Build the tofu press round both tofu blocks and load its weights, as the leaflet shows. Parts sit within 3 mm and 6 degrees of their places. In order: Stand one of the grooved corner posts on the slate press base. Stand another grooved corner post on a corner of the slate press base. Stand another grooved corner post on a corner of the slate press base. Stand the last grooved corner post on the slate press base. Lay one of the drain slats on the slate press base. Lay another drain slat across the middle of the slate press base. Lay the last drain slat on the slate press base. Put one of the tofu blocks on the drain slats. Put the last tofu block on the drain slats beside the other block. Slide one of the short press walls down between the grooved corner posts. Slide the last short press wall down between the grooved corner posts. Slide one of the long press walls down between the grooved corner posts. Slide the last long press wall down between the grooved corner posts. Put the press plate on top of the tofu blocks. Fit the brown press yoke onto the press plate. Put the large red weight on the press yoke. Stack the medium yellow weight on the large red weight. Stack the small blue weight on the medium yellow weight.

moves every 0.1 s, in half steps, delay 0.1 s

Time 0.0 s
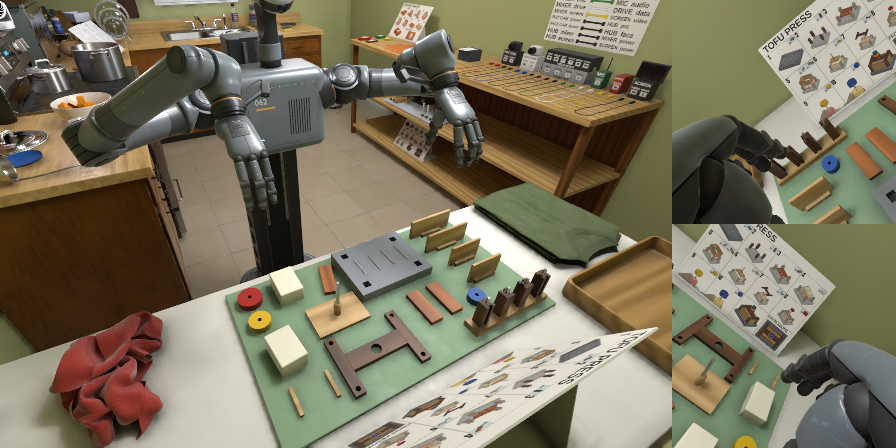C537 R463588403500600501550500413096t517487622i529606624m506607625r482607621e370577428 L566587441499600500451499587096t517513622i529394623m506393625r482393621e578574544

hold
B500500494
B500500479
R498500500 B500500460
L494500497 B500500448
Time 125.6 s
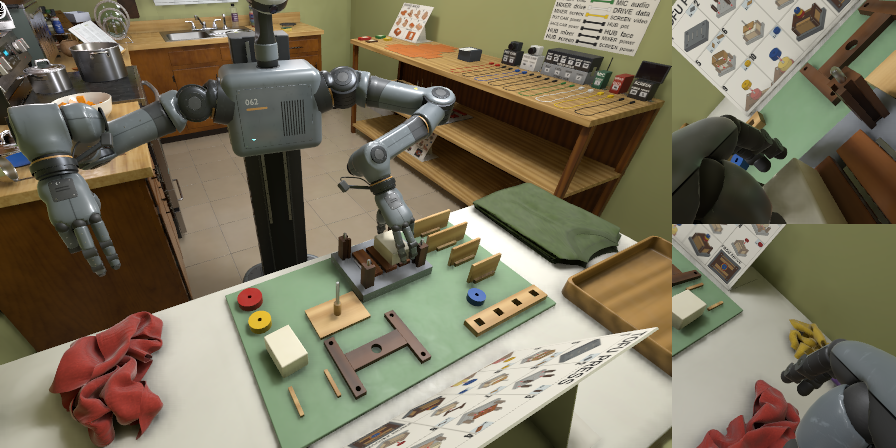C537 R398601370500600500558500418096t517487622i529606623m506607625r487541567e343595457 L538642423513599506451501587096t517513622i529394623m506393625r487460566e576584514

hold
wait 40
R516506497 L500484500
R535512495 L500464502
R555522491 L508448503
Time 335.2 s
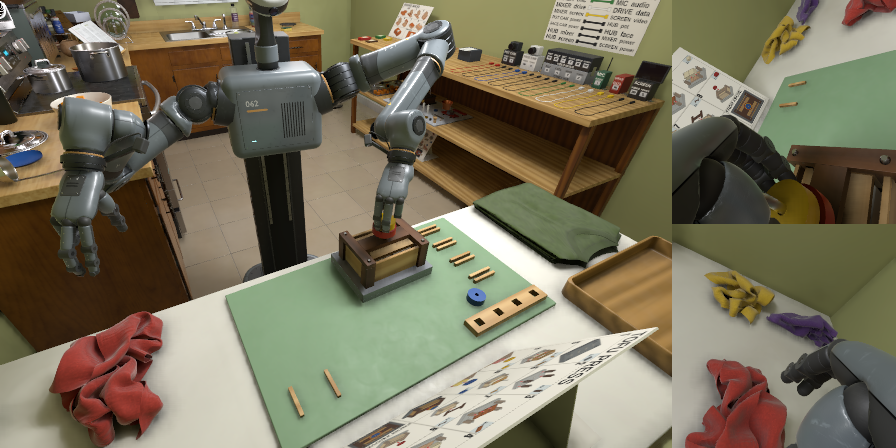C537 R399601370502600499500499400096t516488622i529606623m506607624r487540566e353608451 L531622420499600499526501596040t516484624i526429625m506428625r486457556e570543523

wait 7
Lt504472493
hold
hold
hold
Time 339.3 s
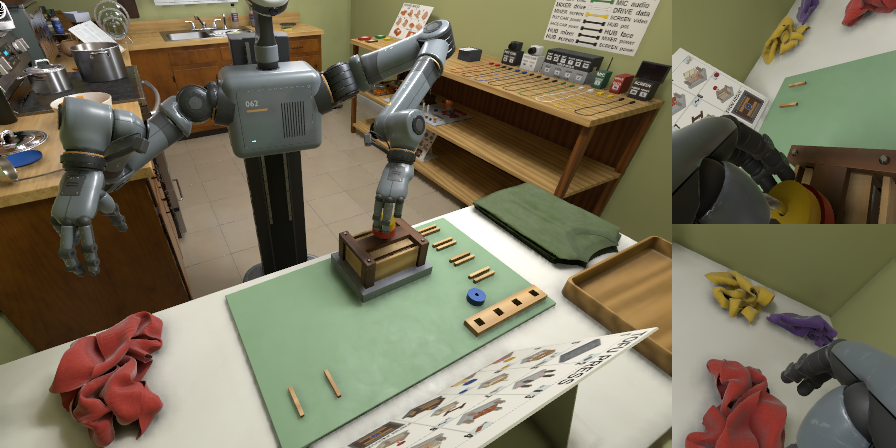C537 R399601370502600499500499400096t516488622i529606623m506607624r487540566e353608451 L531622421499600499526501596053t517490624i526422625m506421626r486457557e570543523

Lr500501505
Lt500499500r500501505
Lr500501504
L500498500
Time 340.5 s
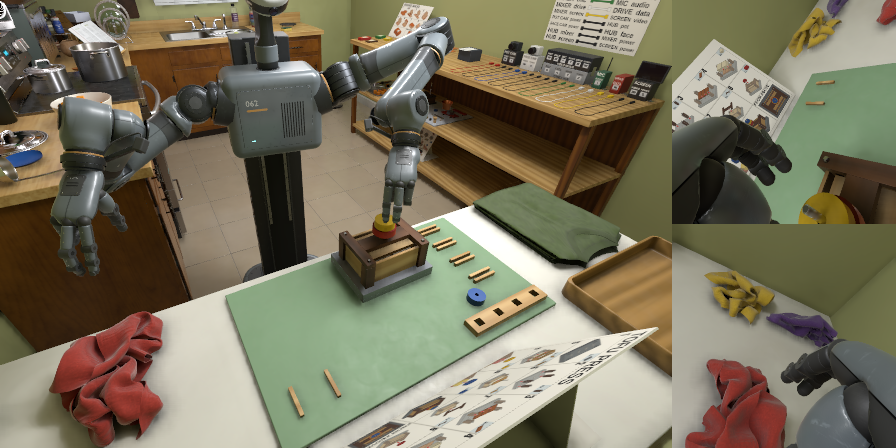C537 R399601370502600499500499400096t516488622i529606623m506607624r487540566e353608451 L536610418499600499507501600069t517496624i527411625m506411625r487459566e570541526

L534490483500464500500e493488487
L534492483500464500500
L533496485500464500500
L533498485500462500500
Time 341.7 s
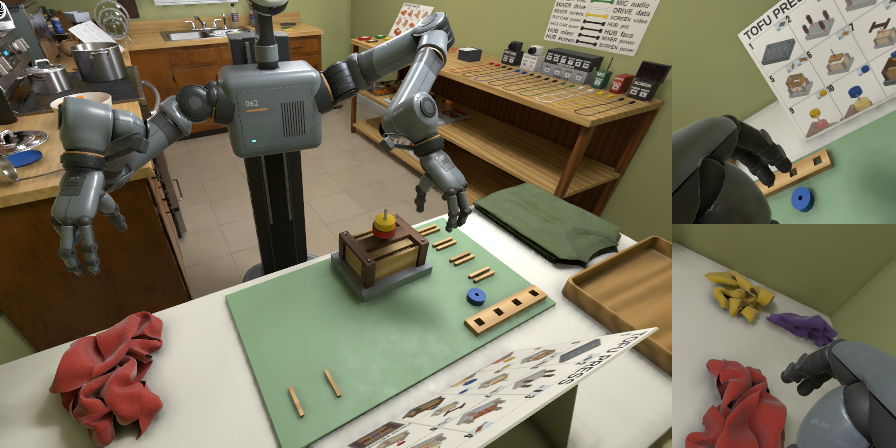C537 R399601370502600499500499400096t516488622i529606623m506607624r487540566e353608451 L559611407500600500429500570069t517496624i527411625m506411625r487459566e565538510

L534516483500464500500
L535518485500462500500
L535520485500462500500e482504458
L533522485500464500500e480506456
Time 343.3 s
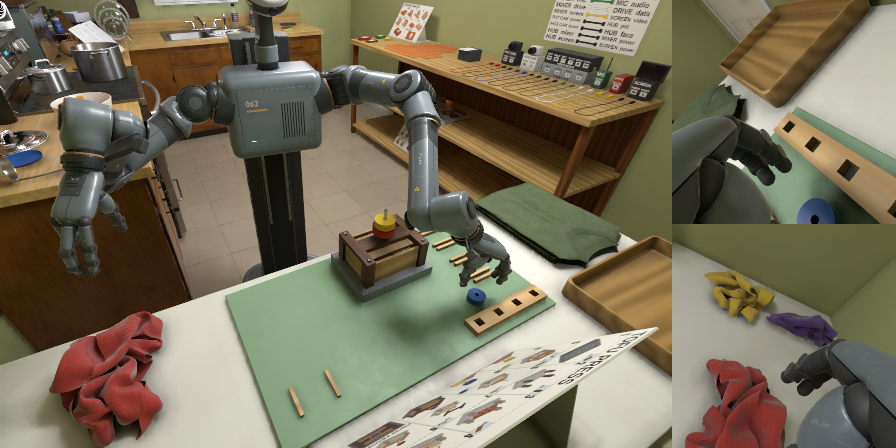C537 R399601370502600499500499400096t516488622i529606623m506607624r487540566e353608451 L586647394499600501403499476069t517496624i527411625m506411625r487459566e548567472

L500508502
L500500500
hold
hold
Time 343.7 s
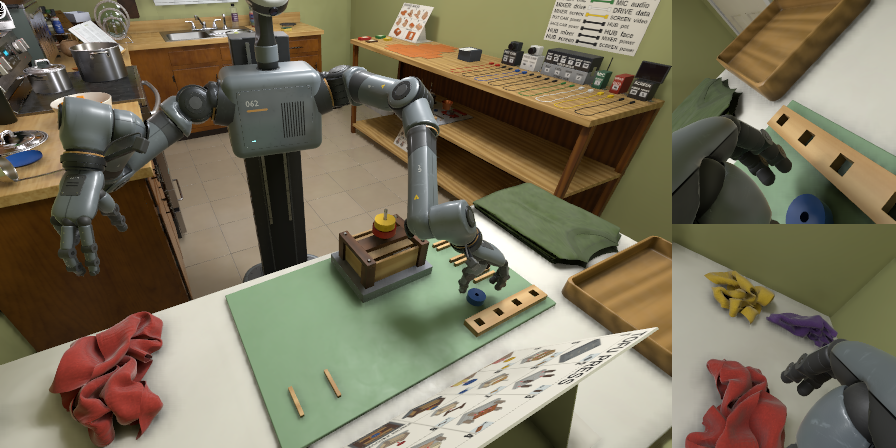C537 R399601370502600499500499400096t516488622i529606623m506607624r487540566e353608451 L587650394499600500403499476069t517496624i527411625m506411625r487459566e548568472

hold
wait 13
L500512502t500496500i500502500m500503500
L500524502500500498500t500495500i500503500m500505500
L500530500t500495500i500503500m500505500
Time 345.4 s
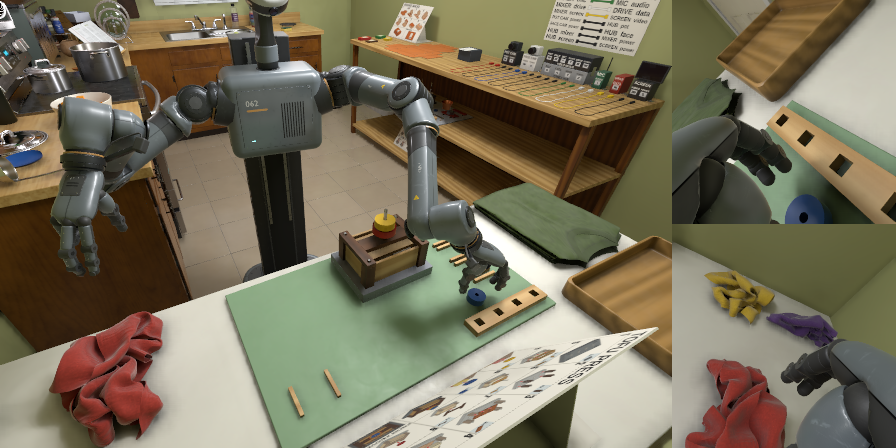C537 R399601370502600499500499400096t516488622i529606623m506607624r487540566e353608451 L587651394499600501403500476066t517494624i527412625m506412625r487459566e548569472

L500530500t500495500i500503500m500505500
L500526500t500495500i500504500m500505500
L500518500m500505500
L500512500t500496500i500504500m500505500
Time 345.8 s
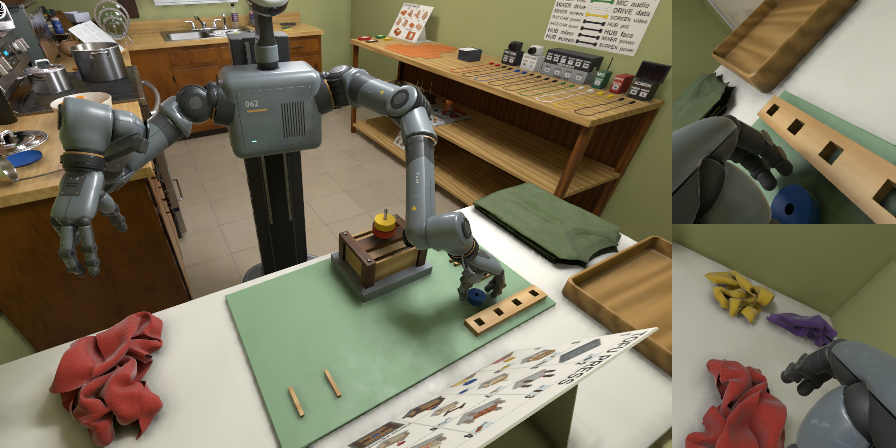C537 R399601370502600499500499400096t516488622i529606623m506607624r487540566e353608451 L587657394500600501403500476055t517488624i527416625m506419625r487459566e547573471

L500506500t500496500i500504500m500505500
L500502500t500496500i500504500m500505500
Lt500496500i500505500m500505500
Lt500496500i500505500m500505500
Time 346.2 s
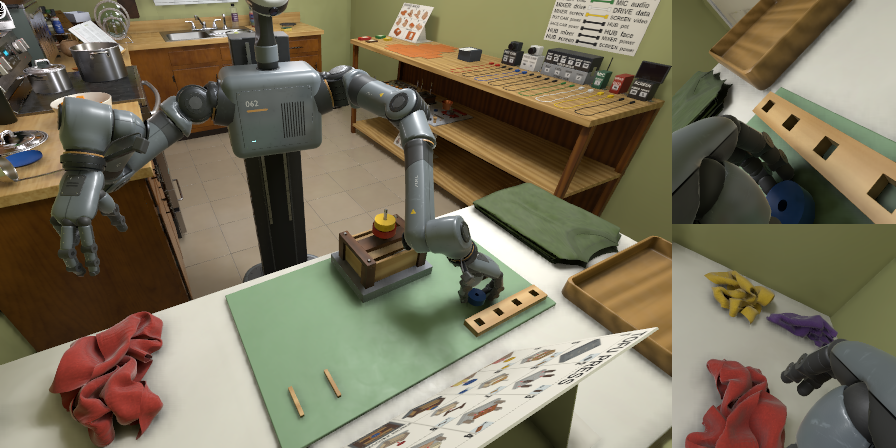C537 R399601370502600499500499400096t516488622i529606623m506607624r487540566e353608451 L587659394500600501403500476045t517484624i527420625m506425625r487459566e547574471

Li499506500m500502500
Lt500496500i499506500m500500499
L500500500t500496500i499506500
Lt500496500i500504500
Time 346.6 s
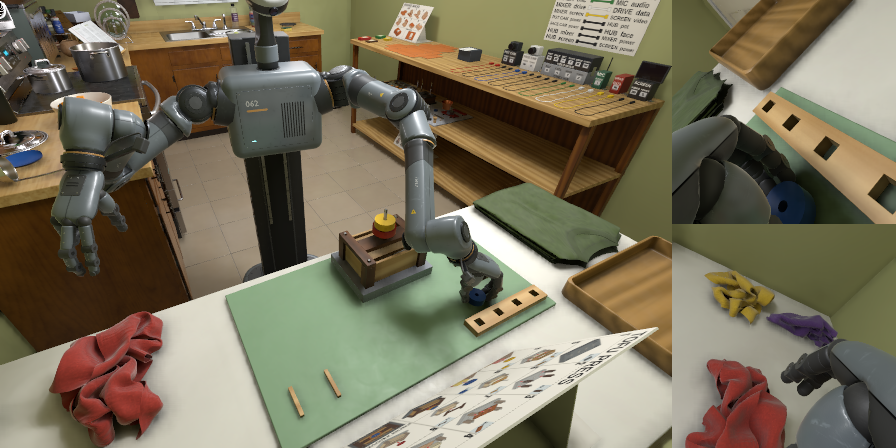C537 R399601370502600499500499400096t516488622i529606623m506607624r487540566e353608451 L587659394500600501403500476038t517481624i526426625m506426625r487459566e547574471

Lt500499500
Lt501490498i499507498m500505499r500500499
Lt501480495i499512497m500510498r500500497
Lt502474493i499515496m500512497
Lr500500497
Lt503474492i499516496m500512496r500500497
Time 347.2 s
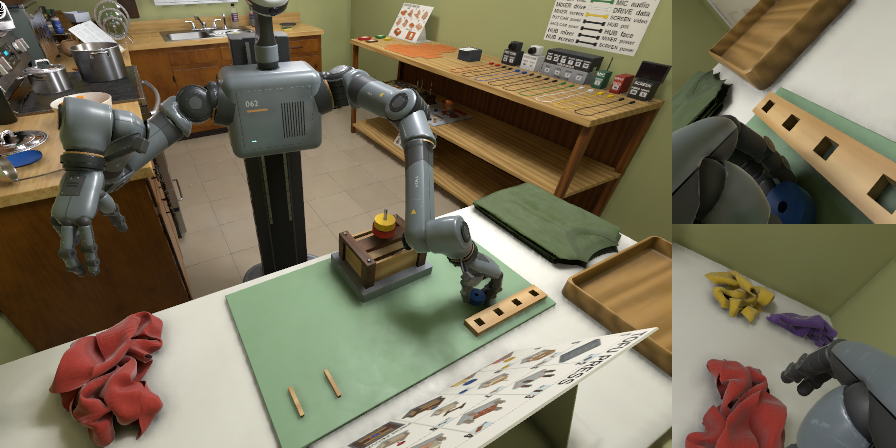C537 R399601370502600499500499400096t516488622i529606623m506607624r487540566e353608451 L587659394500600501403500476033t517478623i526429625m506428624r487459564e547574471

hold
Lr500500497
hold
Lt503475493r500499497
hold
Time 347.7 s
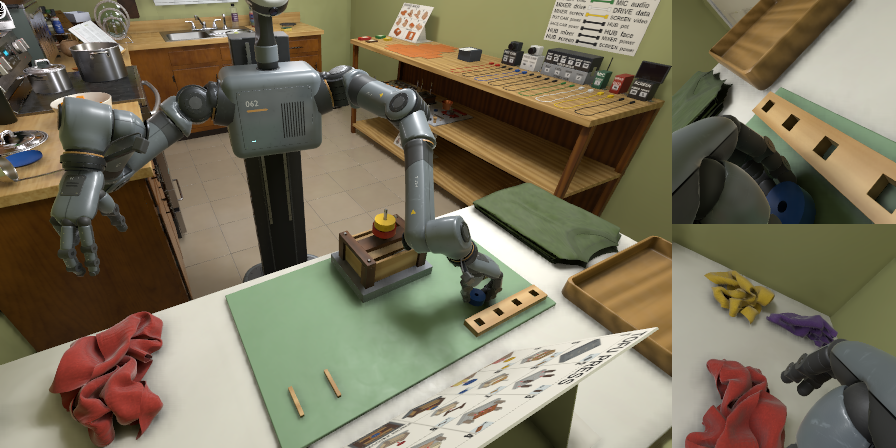C537 R399601370502600499500499400096t516488622i529606623m506607624r487540566e353608451 L587659394500600501403500476033t517478623i526429625m506429624r487459559e547574471

hold
Lr500499498
hold
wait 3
L498482502
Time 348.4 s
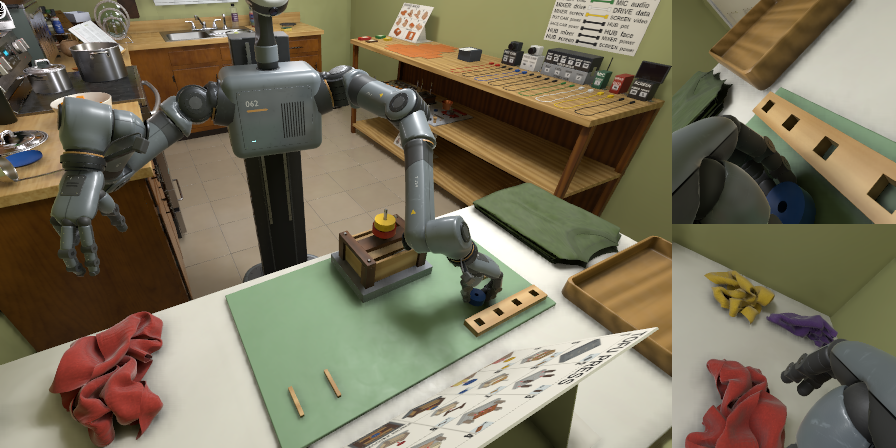C537 R399601370502600499500499400096t516488622i529606623m506607624r487540566e353608451 L587659394500600501403500476033t517478623i526429625m506429624r486458556e547574471

L494462503500502500500e507462509
L479438510500508500500e516432522
L462422519500516500500e527416537
L448416525500520500500e524412542
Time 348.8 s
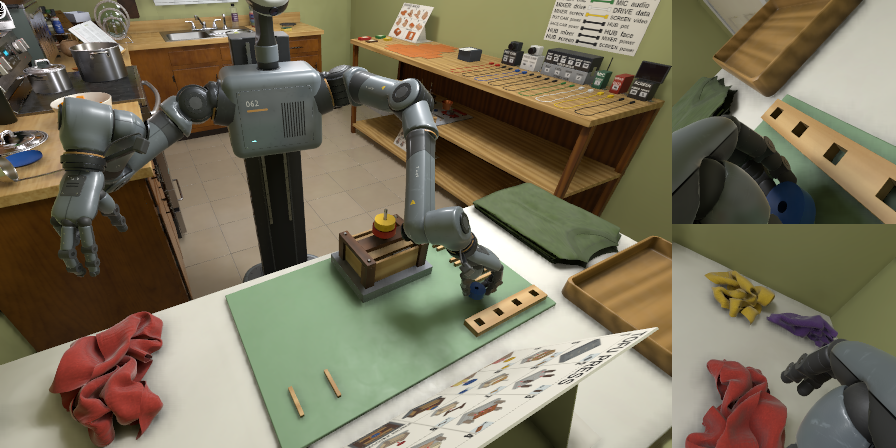C537 R399601370502600499500499400096t516488622i529606623m506607624r487540566e353608451 L585652395500600501402500479033t517478623i526429625m506429624r486458556e549566473

L437418529500524500500
L433422530502526500500
L431426532502528502500
L429428534502528502500
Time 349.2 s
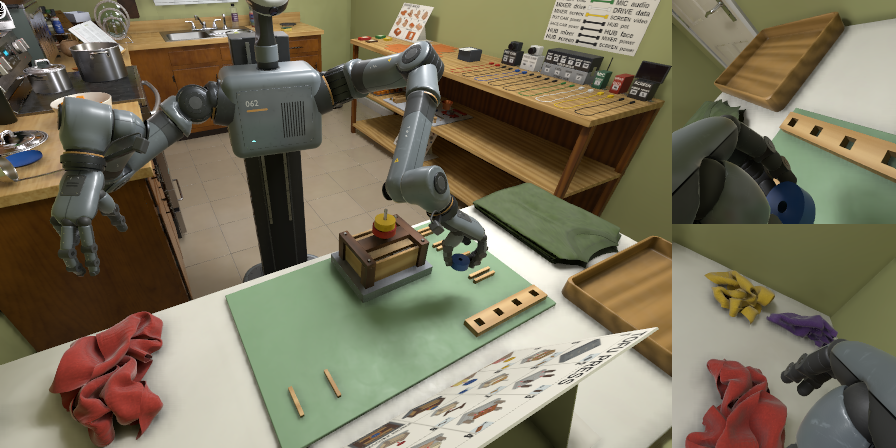C537 R399601370502600499500499400096t516488622i529606623m506607624r487540566e353608451 L570632402501600500400501499033t517478623i526429625m506429624r486458556e555545487

L427430536500528500500e507446551
L425432535500530500500e504450549
L423434535502530500500e504460547
L420438537502532500500e504468545
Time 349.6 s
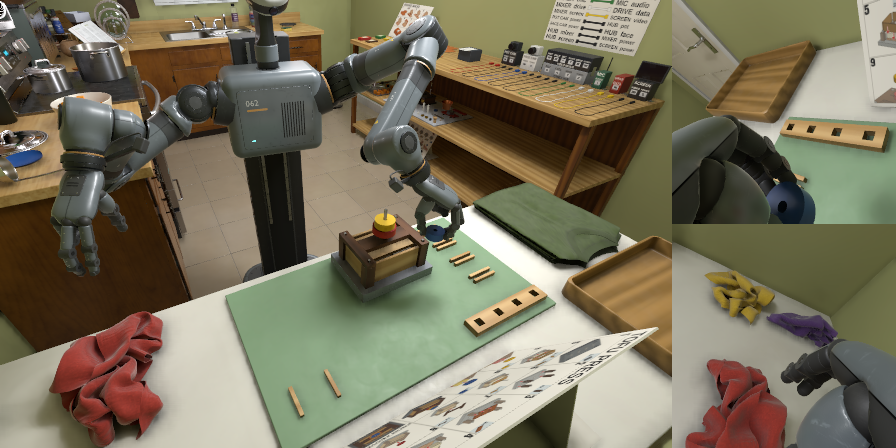C537 R399601370502600499500499400096t516488622i529606623m506607624r487540566e353608451 L554617410501600500402501520033t517478623i526429625m506429624r486458556e556534498

L418444537502532500500e502470544
L420456537502532500500e501476536
L425468535502530500500e501482530
L446492525500522502500e501492516
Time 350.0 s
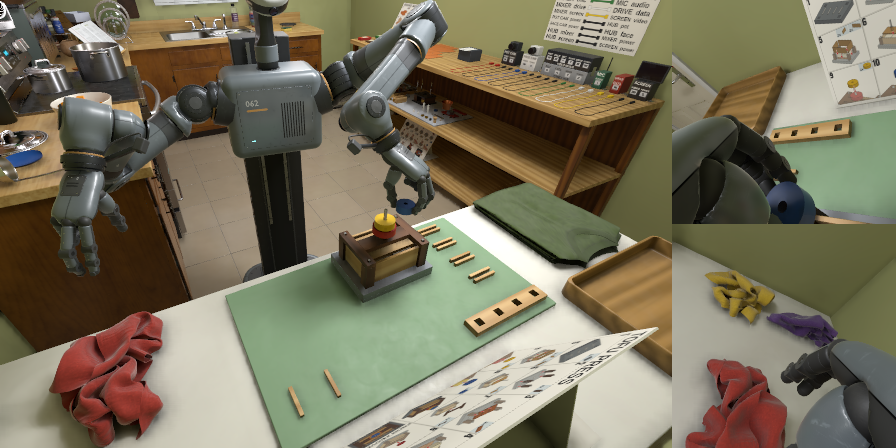C537 R399601370502600499500499400096t516488622i529606623m506607624r487540566e353608451 L537606418501600500410501543033t517478623i526429625m506429624r486458556e557529506

L469514513500512502500
L488514503
hold
hold
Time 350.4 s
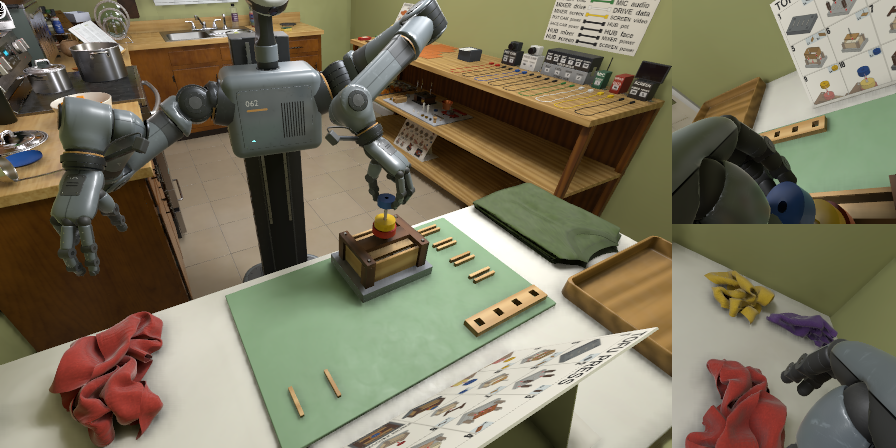C537 R399601370502600499500499400096t516488622i529606623m506607624r487540566e353608451 L531608420501600500414501550033t517478623i526429625m506429624r486458556e557529506

hold
hold
hold
hold
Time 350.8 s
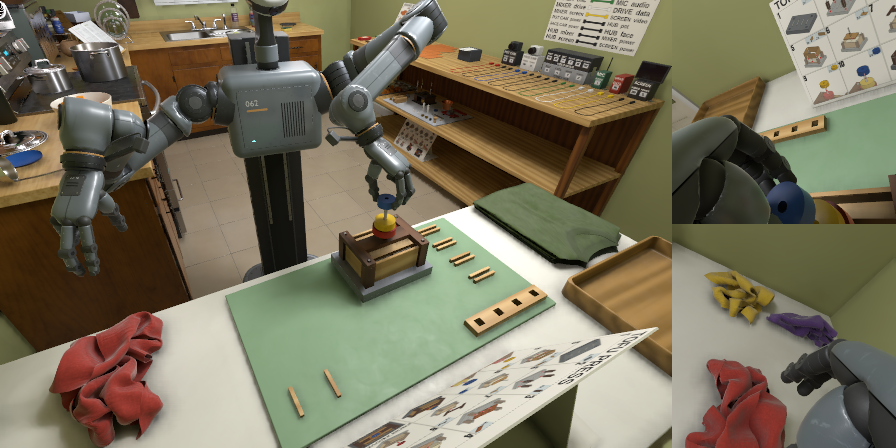C537 R399601370502600499500499400096t516488622i529606623m506607624r487540566e353608451 L531608420501600500414501550033t517478623i526429625m506429624r486458556e557529506

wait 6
Lt504474492i499515496
hold
hold
hold
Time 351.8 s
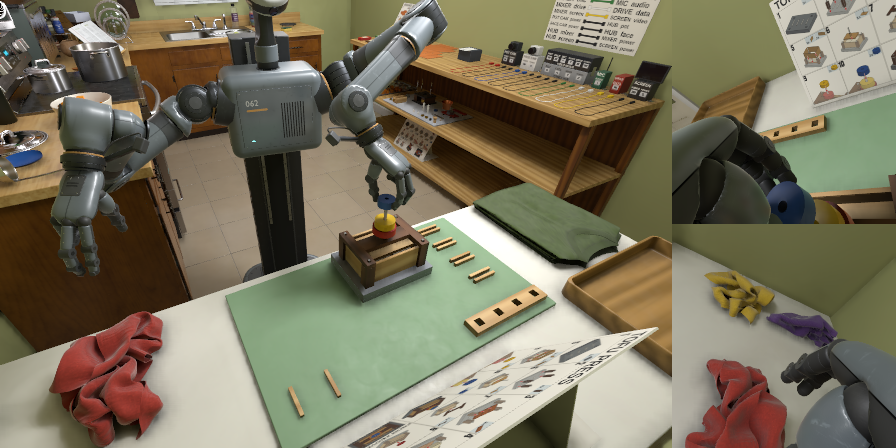C537 R399601370502600499500499400096t516488622i529606623m506607624r487540566e353608451 L531608420501600500414501550033t517478623i526429625m506429624r486458556e557529506

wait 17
L500504502
L500510502
L500510502
L500508500
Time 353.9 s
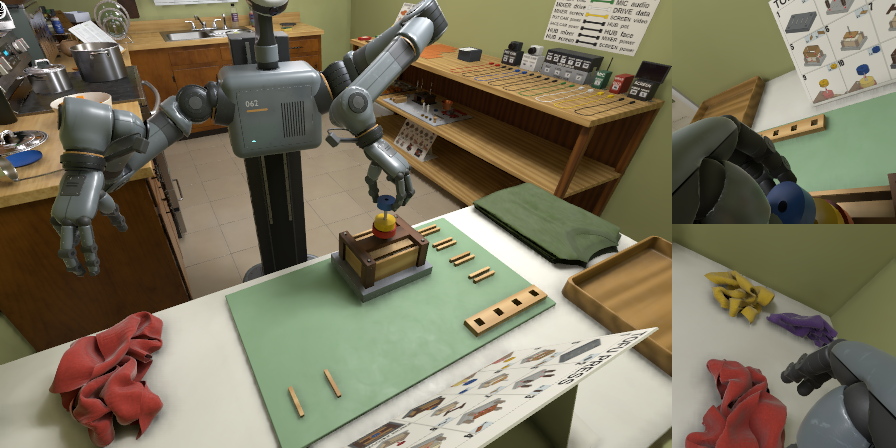C537 R399601370502600499500499400096t516488622i529606623m506607624r487540566e353608451 L531609421500600500414501550033t517478623i526429625m506429624r486458556e557530506

L500506500
L500506500
L500506502
L500506502t502475493
